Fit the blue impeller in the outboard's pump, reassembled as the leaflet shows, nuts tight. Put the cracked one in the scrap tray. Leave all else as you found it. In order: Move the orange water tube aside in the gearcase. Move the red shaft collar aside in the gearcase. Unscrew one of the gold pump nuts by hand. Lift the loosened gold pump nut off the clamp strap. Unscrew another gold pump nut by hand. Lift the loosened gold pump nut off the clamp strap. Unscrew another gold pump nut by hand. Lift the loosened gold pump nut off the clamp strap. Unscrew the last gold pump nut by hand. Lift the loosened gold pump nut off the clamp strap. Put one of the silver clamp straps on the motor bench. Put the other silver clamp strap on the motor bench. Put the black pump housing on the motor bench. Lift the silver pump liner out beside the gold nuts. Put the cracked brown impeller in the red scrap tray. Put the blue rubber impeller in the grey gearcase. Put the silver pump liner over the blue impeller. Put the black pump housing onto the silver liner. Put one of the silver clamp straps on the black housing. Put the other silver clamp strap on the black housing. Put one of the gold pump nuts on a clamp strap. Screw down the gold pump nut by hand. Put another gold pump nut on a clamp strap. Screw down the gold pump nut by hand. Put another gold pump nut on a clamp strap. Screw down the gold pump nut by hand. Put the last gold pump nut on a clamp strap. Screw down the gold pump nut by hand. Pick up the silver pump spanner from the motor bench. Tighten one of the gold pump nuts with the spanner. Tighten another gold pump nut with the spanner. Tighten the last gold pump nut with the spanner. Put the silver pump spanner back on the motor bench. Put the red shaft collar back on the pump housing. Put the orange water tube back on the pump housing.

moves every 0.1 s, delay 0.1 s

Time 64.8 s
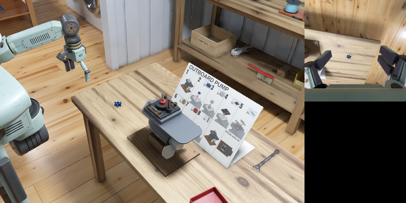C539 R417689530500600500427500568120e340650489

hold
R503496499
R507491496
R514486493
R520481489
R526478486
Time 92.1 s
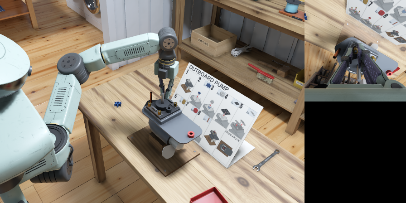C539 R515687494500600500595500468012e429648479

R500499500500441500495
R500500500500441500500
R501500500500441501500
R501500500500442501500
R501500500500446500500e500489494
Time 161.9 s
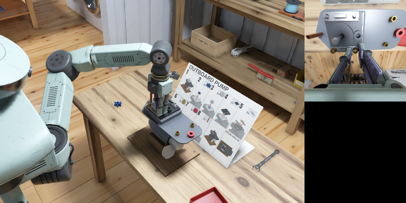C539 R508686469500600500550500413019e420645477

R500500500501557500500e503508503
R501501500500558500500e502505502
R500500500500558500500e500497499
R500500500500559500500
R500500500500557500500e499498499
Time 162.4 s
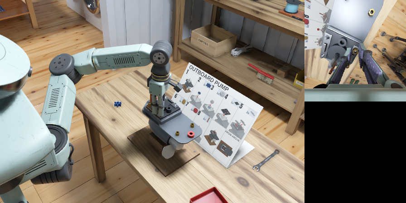C539 R508686469500600500446500416019e422649479

R500501500500557500500e500499500
R500500500500557500500e499497499
R500500500500558500500e501501500
R500500500500558500500e499498499
R500500500500553500489
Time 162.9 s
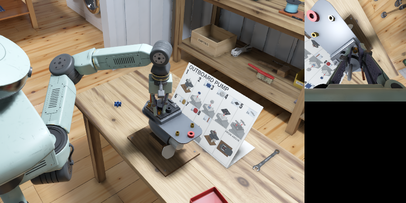C539 R508687469500600500400500499019e422649479

R500500500500531500500
R500500500500503500500
R500500500500474500500e496488496
R499499500500452500500
R500499500500443500500
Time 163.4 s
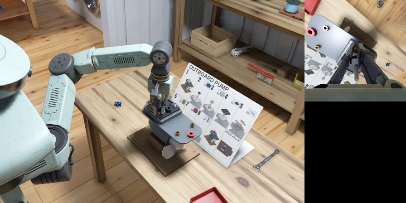C539 R509687469500600500402500521012e422649478

R500499500500441500495
R499499500500442500504e498491496
R499499500500442500500
R500499500500442500500e500498499
R500499500500441501500e501500500
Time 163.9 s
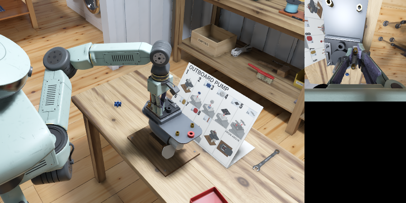C539 R508687469500600500429500430012e419640475

R500499500500441500500e501502501
R500499499500443500500e500502501
R500499499500442500500e500500500
R500499499500442500500e500502501
R500499500500442500500e499497499
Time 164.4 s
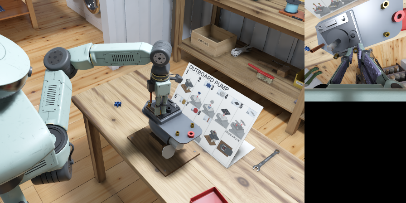C539 R508687469500600500541500409012e420641475

R500499500500446500500e500500500
R501500500500466499500e501505502
R501500500500489499500
hold
R501500500500500500500
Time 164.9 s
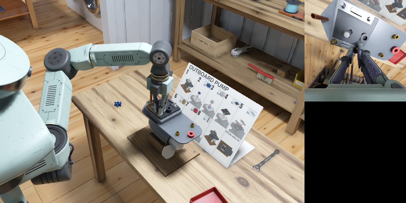C539 R508687469500600500587500451012e420642476

R501500500500501500510
R501500500500503500507
R500500500500509500500
R499500500500529500500
R500500500500548500500
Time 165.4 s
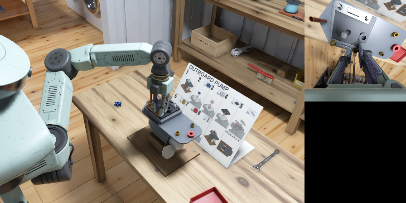C539 R508686469500600500581500441019e420642476

R501500501500557500500
R500500501500558500500e504513505
R500500500500558500500e501506502
R500500499500557500500e500499500
R500501500500558500500e500500500
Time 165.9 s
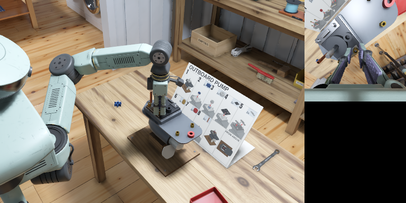C539 R508686469500600500488500401019e422650479

R500500500500559500500e499498499
R500500500500559500500e500500500
R500500500500557500500e500499500
R500501500500559500500e500500500
R500500500500558500500e500498499
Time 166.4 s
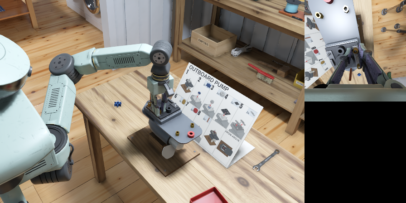C539 R508686469500600500410500456019e422649479

R500500500500558500500e500501500
R500500500500553500489e501502501
R500500499500531500500
R500500499500503500500
R500500500500474500500e496488495
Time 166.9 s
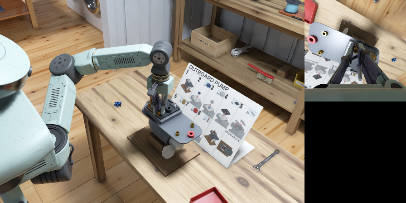C539 R509687469500600500411500545013e422650479

R500500500500452500500
R500500500500444500495
R499500500500441500504
R499500500500442500500e498492497
R499500500500443500500e501503502
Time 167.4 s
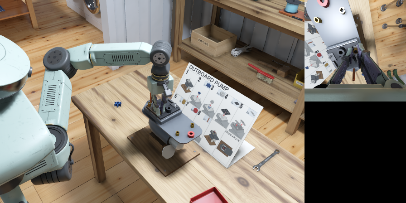C539 R509686469501600500410501456012e419641475

R500500500499442500500e501502501
R500500500499441500500e501503501
R500500500500442500500e500498499
R500500499500442500500e500499500
R500500499500441500500e500498499
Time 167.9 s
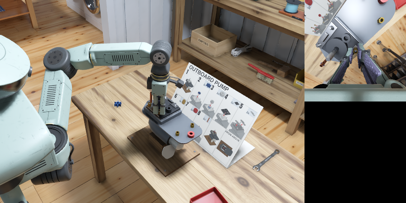C539 R508686469500600500498500400012e419641475

R500500500500442500500e500501500
R500500500500442500500e500502501
R500500500500445500510e501502501
R501500500500468500507
R501500500500497500500
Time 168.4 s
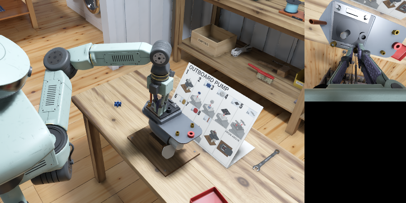C539 R508686469500600500581500441012e419641475

R500500500500527500500
R500500500500548500500
R500500500500556500500
R500500500500558500500
R500500500500558500500e502507503
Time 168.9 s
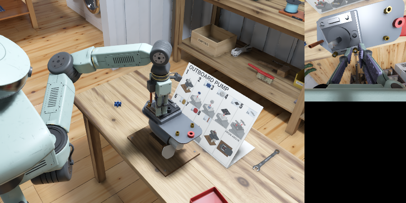C539 R508686469500600500531500405019e421647478

R500501500500558500500e500500500
R500500500500558500500e499497499
R500500500500558500500e501500500
R500500500500557500500e500499500
R500501500500557500500e501501500
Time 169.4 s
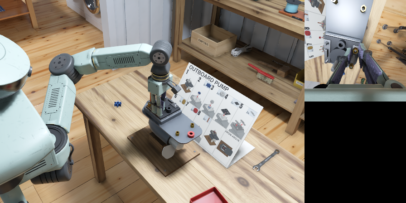C539 R508686469500600500430500429019e422649479

R500500500500559500500e500498499
R501500500500559500500e500500500
R500500500500559500500e500499500
R500500499500554500500
R500500500500534500500
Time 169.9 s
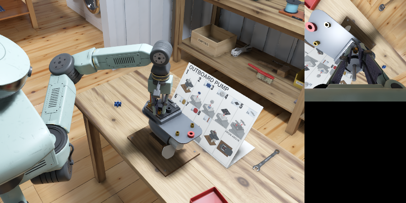C539 R508687469500600500405500531019e422649479

R500500500500511500500
R500500500
hold
R500500500500499500488
R500500500500497500500
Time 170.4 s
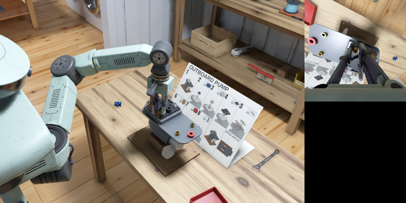C539 R508687469500600500413500548019e423651479

R500500500500491500500
R500500500500472500500
R500500501500452500500e494481493
R499500500500444500500
R499500500500443500500
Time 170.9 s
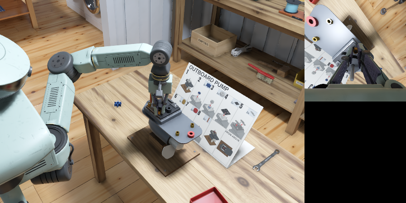C539 R509687469500600500400500509012e421647478

R499500500500441500500e497488495
R499500500500442501500e499494497
R500500500500443501500e501500500
R500500500500443500500e500498499
R500500500500443500500e499500500
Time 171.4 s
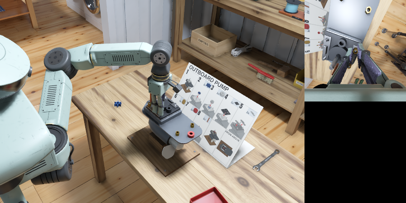C539 R508686469500600500455500411012e420641475

R499500500500441500500e499500500
R500500500500442500500e500500500
R500499500500441500500e500502501
R500499499500441500500e500498499
R500498499500446500500e501502501
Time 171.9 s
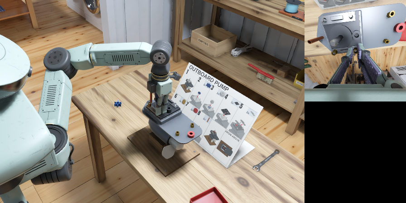C539 R508686469500600500560500420012e420641475

R500498500500466500500e501506503
hold
R500500500500498500500
hold
hold
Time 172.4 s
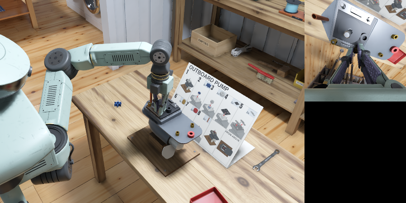C539 R508686469500600500587500451012e420642476

R500491500500501500500
R501483500500504500500
R507482500500515500500
R513487500500528500500
R522493500500539500500
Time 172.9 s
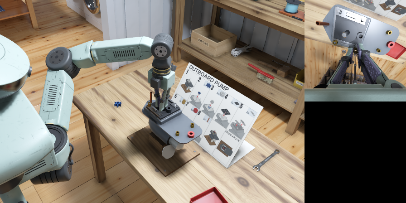C539 R509680469500600500581500442012e422640475

R528498500500546500500
R530504500501549500500
R530508500501551499500
R528513500500552499500e525508499
R526518500500552500500e521507498
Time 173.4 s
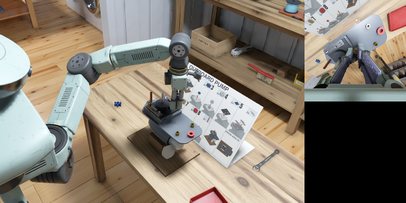C539 R525681469500600499500499400012e439647477

R520522500501549499500e516513501
R514524500500545499500e507508501
R507521500500536499500e500504501
R502517500500527500500e500507502
R501515500500516500500
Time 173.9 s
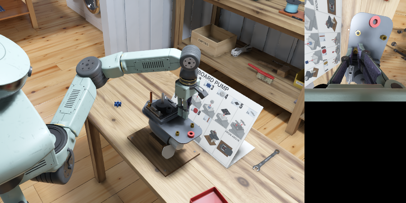C539 R533692469500600500427500432012e446651477

R501511500
R500506500
hold
R499500500500500500500
hold
R500500500500500500510
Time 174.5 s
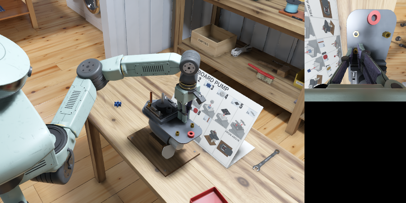C539 R534696469500600500421500438012e446654478

R500500500500500500509
hold
hold
hold
hold
R500491500500501500500
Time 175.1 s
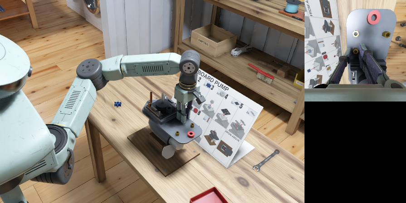C539 R533696469500600500421500438021e446654478

R500480500500503500500
R498470500500516500500
R495463502500530500497
R486459505500541500500
R476457509500547500500e483479496
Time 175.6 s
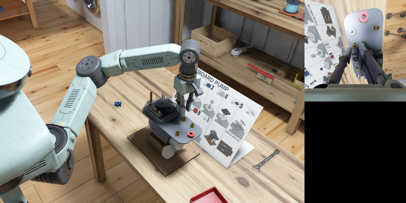C539 R532684469500600500409500459021e446649476

R465464513500550500500e472482499
R457474515500550500500e463486500
R453491517500549501500e457496503
R454505517500548501500e455502503
R460520515500547501500e457509504
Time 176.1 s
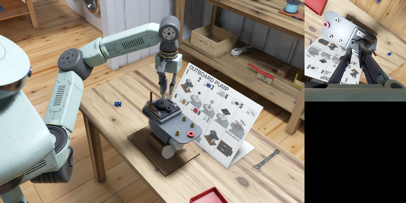C539 R513668476501600500412501547018e430642476

R469530511500542500500e464512503
R482533507500535501500e477518505
R491532504500528501500e488521506
R497525501500516501500e495518505
R499516500500505500500e498511503
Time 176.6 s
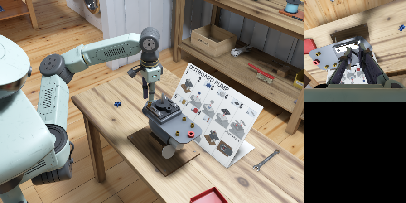C539 R499681481500600500462500592018e413650478

R500507499500501500500
R500503500
hold
hold
R500500500500497500490
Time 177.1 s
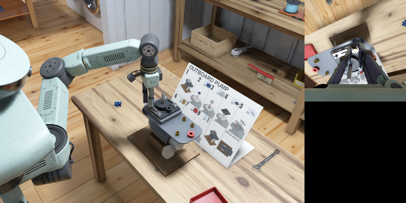C539 R498687481500600500471500596018e412653479

R500500500500490500500
R500500500500471500500
R500500501500453500500
R501500501500443500500
R500499500500443500495e495478491
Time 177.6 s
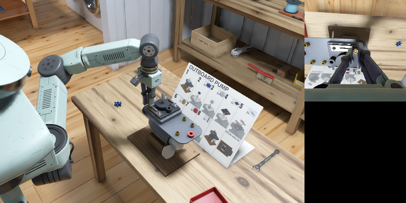C539 R498687481500600500427500568012e412650478

R500499500500442500504
R500499501500441500500
R500499501500442500500e499492496
R500499500500441500500e500498499
R500499500500443500500e501501501
